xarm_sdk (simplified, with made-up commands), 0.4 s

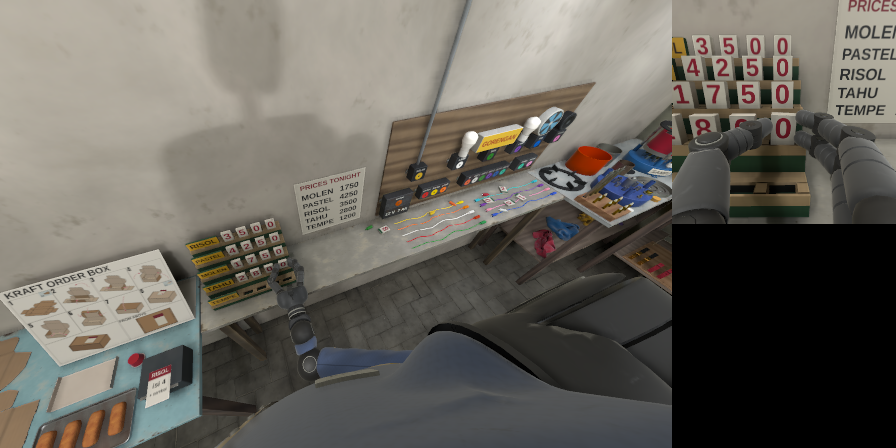R 630 0 103, 100 1 5, 2 -100 -6, 28, tips 0 -26 176, 15 24 178, -15 25 178. Base. Head -21 49. Camera 126 -32 885, 62 -23 -75, -36 -93 0
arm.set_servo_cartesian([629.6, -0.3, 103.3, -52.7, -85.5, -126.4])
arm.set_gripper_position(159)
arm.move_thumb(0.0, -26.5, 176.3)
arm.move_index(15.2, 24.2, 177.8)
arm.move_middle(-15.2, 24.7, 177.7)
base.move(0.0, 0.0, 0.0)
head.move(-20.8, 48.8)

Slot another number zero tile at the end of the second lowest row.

arm.set_servo_cartesian([629.5, -0.6, 101.9, -53.2, -85.5, -125.9])
arm.set_gripper_position(191)
arm.move_thumb(0.0, -29.0, 176.6)
arm.move_index(15.2, 27.7, 178.0)
arm.move_middle(-15.2, 28.0, 177.8)
base.move(0.0, 0.2, 0.0)
